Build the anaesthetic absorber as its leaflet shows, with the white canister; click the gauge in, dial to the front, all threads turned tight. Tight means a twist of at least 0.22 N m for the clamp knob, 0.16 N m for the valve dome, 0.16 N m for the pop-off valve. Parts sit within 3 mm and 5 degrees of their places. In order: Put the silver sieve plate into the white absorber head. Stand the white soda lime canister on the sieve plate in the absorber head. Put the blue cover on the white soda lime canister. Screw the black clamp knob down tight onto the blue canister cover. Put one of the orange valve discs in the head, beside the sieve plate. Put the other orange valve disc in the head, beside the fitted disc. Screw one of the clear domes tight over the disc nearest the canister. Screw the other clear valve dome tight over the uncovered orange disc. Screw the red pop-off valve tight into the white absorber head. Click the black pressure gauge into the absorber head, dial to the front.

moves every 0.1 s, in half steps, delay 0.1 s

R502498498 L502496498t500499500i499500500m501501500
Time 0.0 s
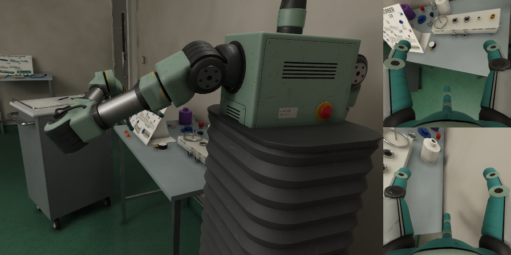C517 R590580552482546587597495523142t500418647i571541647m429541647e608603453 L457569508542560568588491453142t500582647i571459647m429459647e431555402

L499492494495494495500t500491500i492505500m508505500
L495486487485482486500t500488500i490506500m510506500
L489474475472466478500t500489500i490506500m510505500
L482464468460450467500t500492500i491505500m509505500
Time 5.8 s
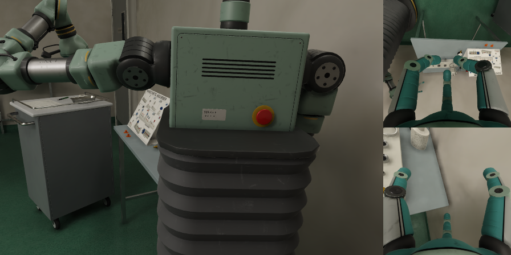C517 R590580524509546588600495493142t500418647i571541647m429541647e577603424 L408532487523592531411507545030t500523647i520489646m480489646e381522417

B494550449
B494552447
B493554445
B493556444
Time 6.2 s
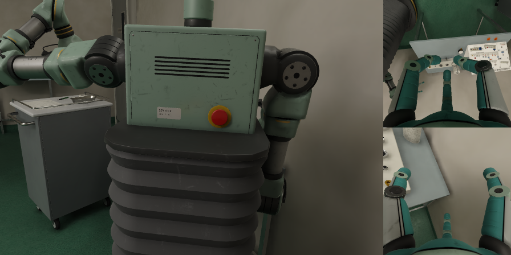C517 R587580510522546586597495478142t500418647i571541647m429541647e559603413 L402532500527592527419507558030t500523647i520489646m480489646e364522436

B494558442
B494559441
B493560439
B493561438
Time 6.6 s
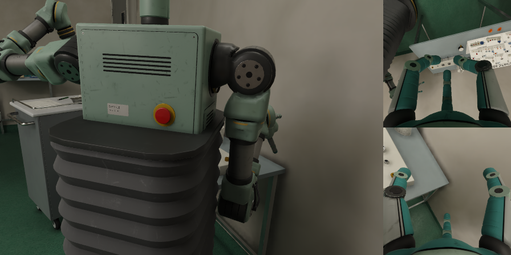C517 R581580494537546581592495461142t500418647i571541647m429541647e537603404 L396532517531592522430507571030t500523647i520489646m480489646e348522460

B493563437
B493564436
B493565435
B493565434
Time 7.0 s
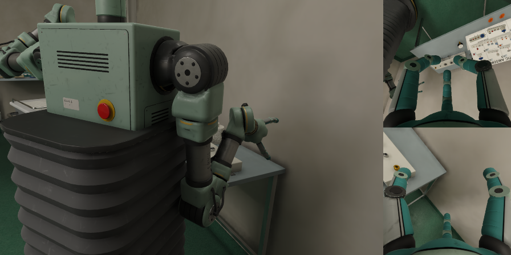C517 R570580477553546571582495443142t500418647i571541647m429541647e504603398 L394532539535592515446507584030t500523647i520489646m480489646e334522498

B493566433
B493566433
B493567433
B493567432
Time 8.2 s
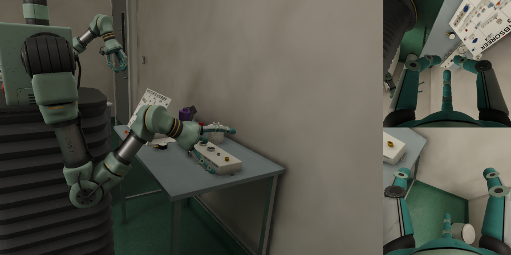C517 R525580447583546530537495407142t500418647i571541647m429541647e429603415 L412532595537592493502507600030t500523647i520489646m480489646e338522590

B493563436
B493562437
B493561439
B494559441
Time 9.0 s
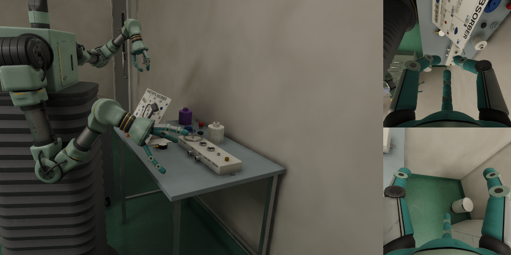C517 R490580443589546498500495400142t500418647i571541647m429541647e390603448 L439532622532592480538507592030t500523647i520489646m480489646e368522644

B494550449
B494548451
B494546453
B494544455
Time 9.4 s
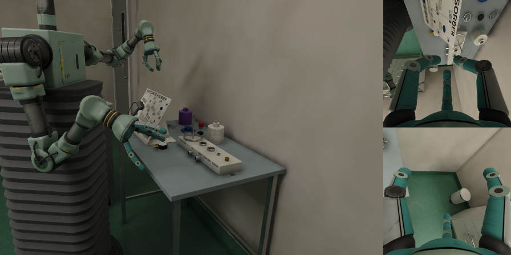C517 R474580446587546483483495402142t500418647i571541647m429541647e375603470 L455532631528592474553507585030t500523647i520489646m480489646e390522666

B495542458
B495540460
B495537463
B495534465
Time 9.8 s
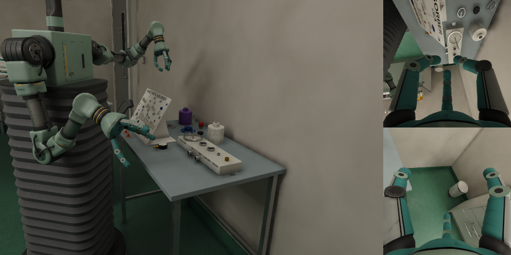C517 R463580449584546472471495404142t500418647i571541647m429541647e367603485 L467532635525592471563507577030t500523647i520489646m480489646e407522678

B496532468
B496529470
B496526473
B496524476
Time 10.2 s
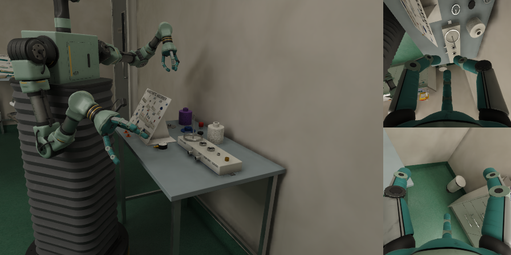C517 R455580453581546464462495408142t500418647i571541647m429541647e363603497 L476532637522592469570507571030t500523647i520489646m480489646e420522686

B497521479
B498518482
B498515485
B498512488
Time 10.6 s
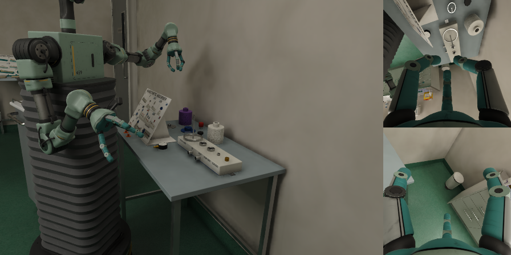C517 R450580456579546460457495410142t500418647i571541647m429541647e361603503 L482532639520592468574507567030t500523647i520489646m480489646e427522689

B498509491
B499506494
hold
hold
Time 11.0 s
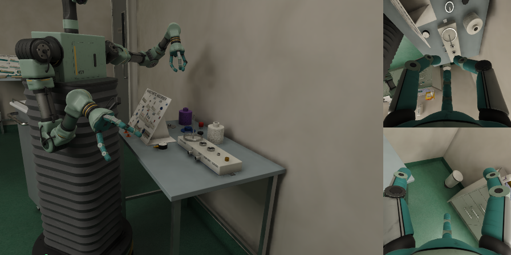C517 R448580457578546457454495411142t500418647i571541647m429541647e360603507 L485532639519592467576507565030t500523647i520489646m480489646e432522692

hold
E503500
E519500
E548499
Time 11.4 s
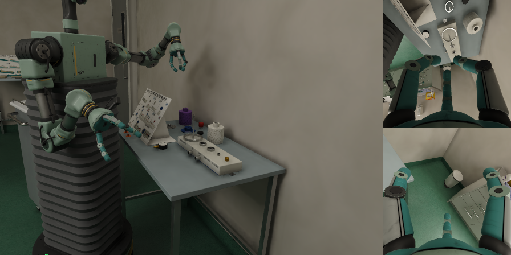C517 R448580457578546457454495411142t500418647i571541647m429541647e360603508 L485532639519592467576507565030t500523647i520489646m480489646e431522691

E582499
E612499
E631499
E636498
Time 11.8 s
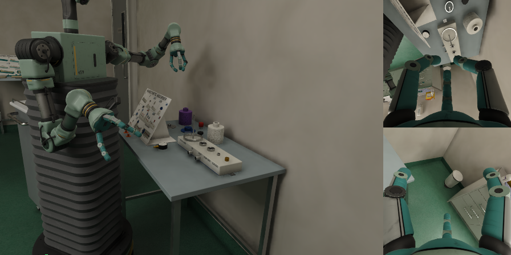C517 R448580457578546457454495411142t500418647i571541647m429541647e360603508 L485532639519592467576507565030t500523647i520489646m480489646e431522692

E627498
E604498
E570499
hold
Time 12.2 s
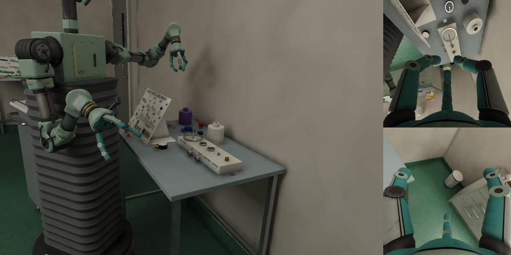C517 R448580457578546457454495411142t500418647i571541647m429541647e360603508 L485532639519592467576507565030t500523647i520489646m480489646e431522692

hold
hold
hold
hold
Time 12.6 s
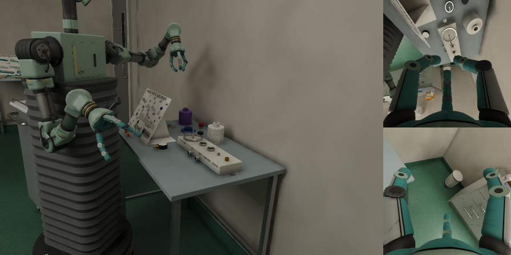C517 R448580457578546457454495411142t500418647i571541647m429541647e360603508 L485532639519592467576507565030t500523647i520489646m480489646e431522692

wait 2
B504496500
B513487500
B523477500
B529471501
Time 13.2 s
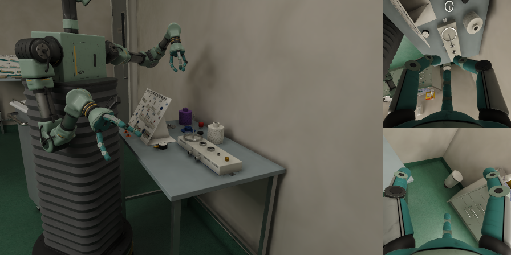C517 R449579454578545457454494411142t500418647i571541647m429541647e363603501 L486532637520592466576507565030t500523647i520489646m480489646e435522685

B529471501
B522478500
B510490500
hold
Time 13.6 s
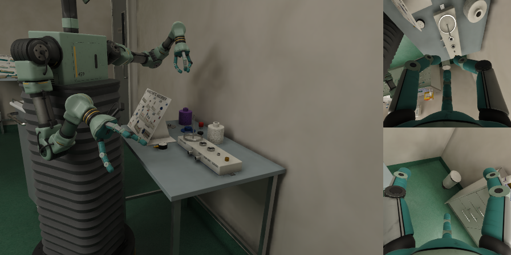C517 R457582435578547458454495411142t500418647i571541647m429541647e369603489 L495531617519593468576507565030t500523647i520489646m480489646e439522673

hold
hold
hold
hold
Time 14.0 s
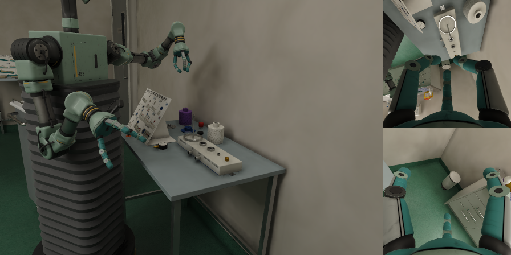C517 R455579442578545457455494411142t500418647i571541647m429541647e368603490 L491532624520592467576507565030t500523647i520489646m480489646e439522674

hold
hold
hold
hold
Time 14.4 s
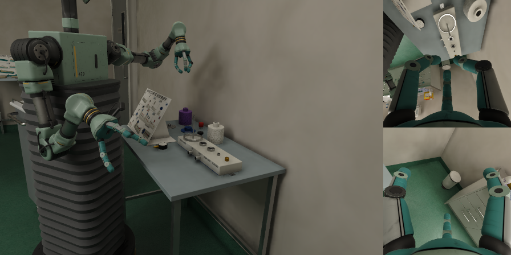C517 R457580438578546458455495411142t500418647i571541647m429541647e369603489 L493532620519593467576507565030t500523647i520489646m480489646e439522673

hold
hold
hold
hold
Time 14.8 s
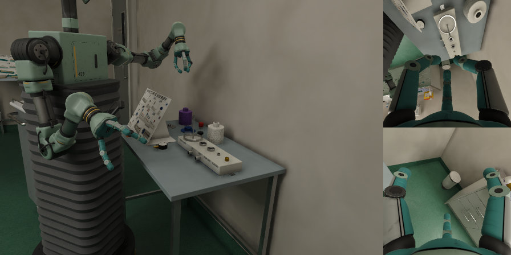C517 R456580440578546457455495411142t500418647i571541647m429541647e369603490 L493532622519592467576507565030t500523647i520489646m480489646e439522674

L510496516506508497500
L523500539512518495500
L536508570522532493500
L541520591529544492500
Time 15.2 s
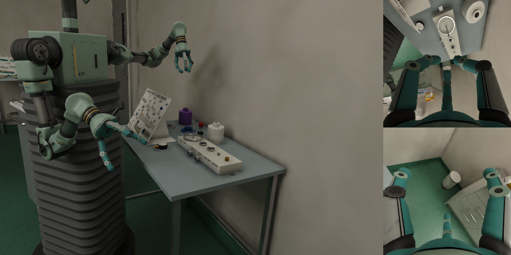C517 R456580439578546457455495411142t500418647i571541647m429541647e369603490 L495532624519593470579504561030t500523647i520489646m480489646e438518675

L532542604533554492500
L516560605533558492500
L492580597531560496500
L473590587528558499500
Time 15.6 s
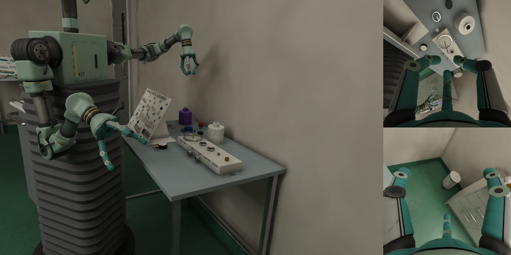C517 R456580439578546458455495411142t500418647i571541647m429541647e369603490 L501540641515597481594492535030t500523647i520489646m480489646e430505679

L457600579522556500500
L450606575521554502500
L449610573521554504500
L447610572520554506500
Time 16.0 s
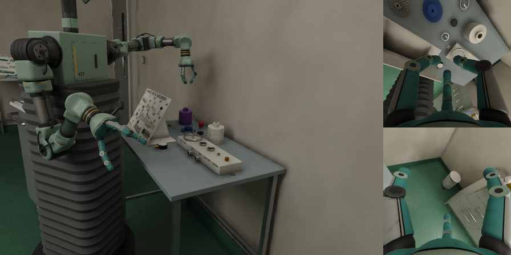C517 R456580439578546457455495411142t500418647i571541647m429541647e369603489 L495556654510599490600490503030t500523647i520489646m480489646e421495681

L448610570519554507500
L446608569519554507500
L447608572518554509500
L447608572517554511500
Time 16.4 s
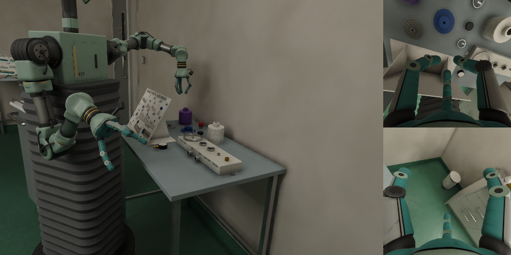C517 R456580439578546457455495411142t500418647i571541647m429541647e369603489 L488572664505600497597495476030t500523647i520489646m480489646e419494681

L448608570516556513500
L448608570516556513500
L448608570515556515500
L447608572515554515500
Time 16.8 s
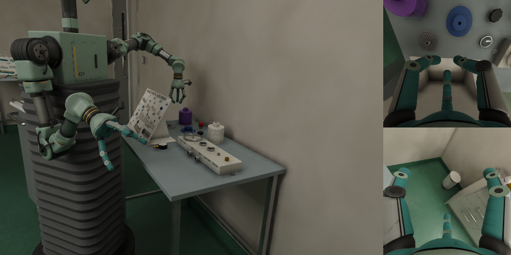C517 R456580439578546457455495411142t500418647i571541647m429541647e369603489 L480590676499600506585504448030t500523647i520489646m480489646e420495681

L448608570514554516500
L448608570511554517500
L452602563510548516500
L459592553508540515500
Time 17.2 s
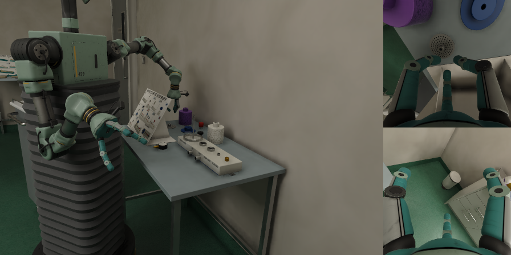C517 R456580439578546457455495411142t500418647i571541647m429541647e369603489 L472608688493599514565515425030t500523647i520489646m480489646e424502681

L472578537506528510500
L483562520503518506500
L489540508
hold
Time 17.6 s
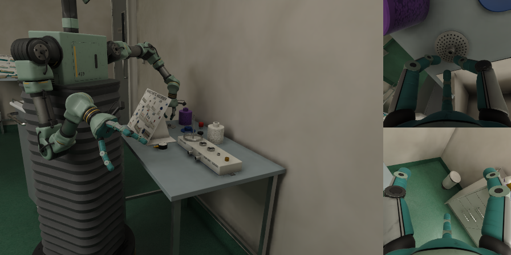C517 R456580439578546457455495411142t500418647i571541647m429541647e369603489 L467623695489598519548522415030t500523647i520489646m480489646e428511680

hold
hold
hold
hold
hold
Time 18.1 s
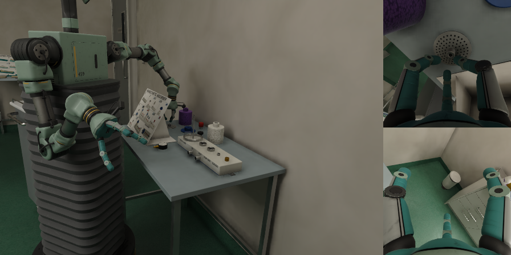C517 R456580439578546457455495411142t500418647i571541647m429541647e369603489 L466625695489597519547522415030t500523647i520489646m480489646e428512680

hold
L498496499
L500496500
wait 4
L500516496
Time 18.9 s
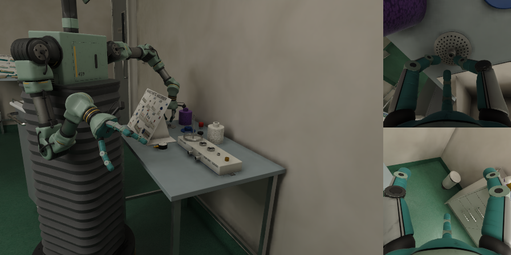C517 R456580439578546457455495411142t500418647i571541647m429541647e369603489 L466624696489597519547522415030t500523647i520489646m480489646e428512680

L501536494503500499500
L500552496
L499552497
L498536499
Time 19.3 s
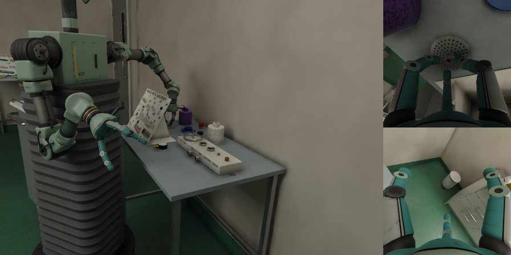C517 R456580439578546457455495411142t500418647i571541647m429541647e369603489 L467631695489597520547523415030t500523647i520489646m480489646e430518679

L496518498
hold
Lt500496500i497502500m503502500
Lt500495500i496502500m504502500
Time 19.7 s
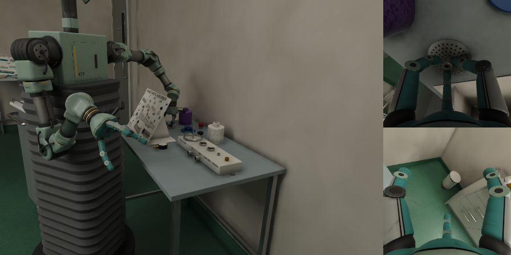C517 R456580439578546457455495411142t500418647i571541647m429541647e369603489 L467634695489597520547523415028t500521646i520489647m480489647e431520678

R497498501 Li496502500m504502500
Lt500497500i496502500m504502500
Lt500497499i496503498m505503498
Lt500495497i492505495m509505495
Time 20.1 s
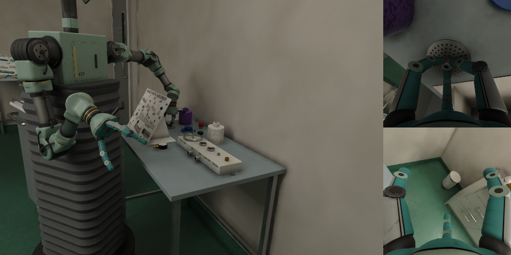C517 R456580439578546457455495411142t500418647i571541647m429541647e369603490 L467634695489597520547523415019t500516646i515491647m484491647e431520678

Li494504496m507504496
Lt500495498i493503497m508504496
hold
hold
L499474497
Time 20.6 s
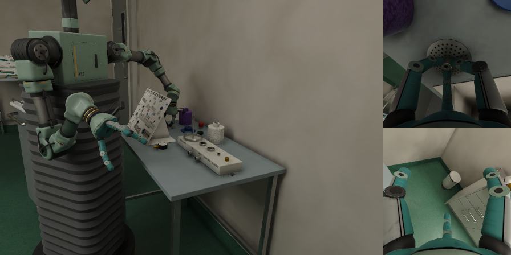C517 R456580439578546457455495411142t500418647i571541647m429541647e369603490 L467634695489597520547523415017t500516645i515492645m485491646e431520678

L500452496
L505436482500502500500
L511432465498506499500
L522430439498510499500t500494497i492503496m508505496
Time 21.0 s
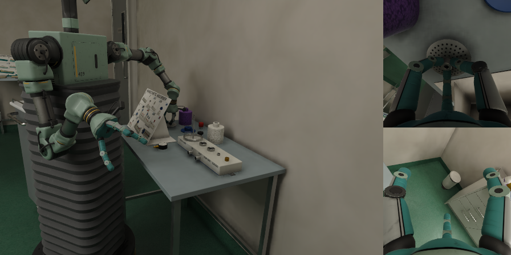C517 R456580439578546457455495411142t500418647i571541647m429541647e369603490 L467628694489597521547523415017t500516646i515492646m485491646e429514679

L534430416498514499500t500493496i490504495m509506495
L543428400500516500500t500492496i489505494m511507494
L546426393500518500500
L548424390500518500500i490505495
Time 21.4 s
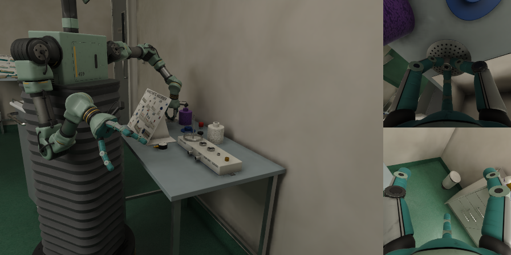C517 R456580439578546457454495411142t500418647i571541647m429541647e369603490 L473617681491597521540522411016t500515645i514492645m485492646e429511679

L547424387500518500500
L548426385500518500500
L546428384500518500500
L547430383500520500500
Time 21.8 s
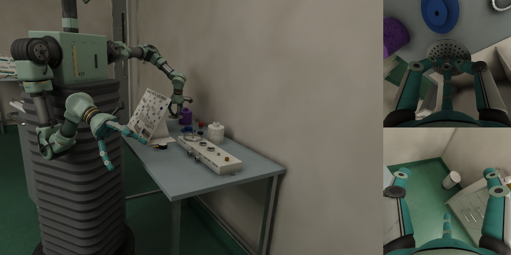C517 R456580439578546457455495411142t500418647i571541647m429541647e369603490 L481606663493597521531523408016t500515645i514492645m485492646e431514678

L548432381500518500500
L550436382500518500500e563558461
L551438380500518500500
L551440380500518500500
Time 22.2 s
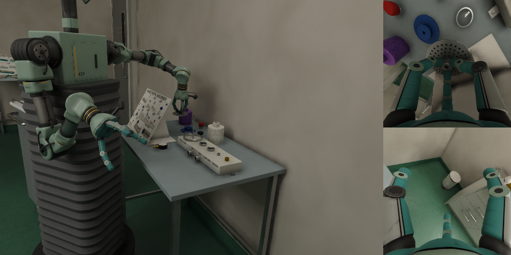C517 R456580439578546457455495411142t500418647i571541647m429541647e369603490 L490596645495597522521522405016t500515645i514492645m485492646e440523673

L550442377500520500500
L551446375500518500500
L551448375500518500500e594504418
L550448377500518500500e594480414
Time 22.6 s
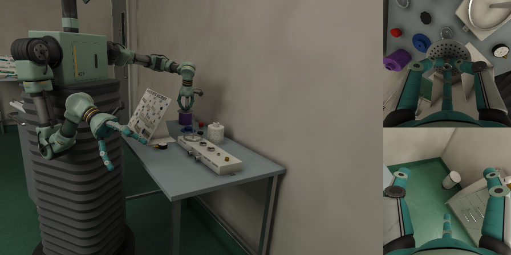C517 R456580439578546457455495411142t500418647i571541647m429541647e368603490 L497588628497597522512522403016t500515645i514492645m485492646e450528665

L548450381503518499500e591460412
L543458396503516499500e574460421
L534472416501512498500e557468433
L522494444501508498500e539480450
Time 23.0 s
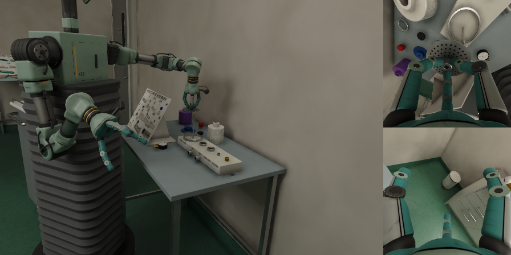C517 R456580439578546457455495411142t500418647i571541647m429541647e368603490 L507581607500597523502523403016t500515645i514492645m485492646e467523649

L511514465500506500500
L505518482
L500510491498502499500
hold
